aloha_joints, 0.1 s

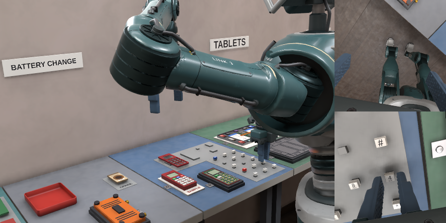R joints 56 95 -103 125 -118 51 -115, 228 -407 851, 0 0 -100, -44 -90 0, 21. L joints 117 55 -86 123 118 -103 72, 327 202 1211, -1 -1 -100, 0 -100 1, 110. Torso joints 478. Base. Camera -45 920 1401, 45 -86 -26, -89 -45 -4
[2.046, 0.966, -1.499, 2.151, 2.067, -1.795, 1.251, 1.00, 0.976, 1.660, -1.789, 2.178, -2.064, 0.898, -2.002, 0.19, 0.478, 0.000, 0.000, 0.000]

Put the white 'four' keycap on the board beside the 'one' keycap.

[2.046, 0.967, -1.499, 2.151, 2.067, -1.795, 1.252, 1.00, 0.968, 1.648, -1.795, 2.167, -2.075, 0.886, -1.993, 0.19, 0.478, 0.000, 0.000, 0.000]
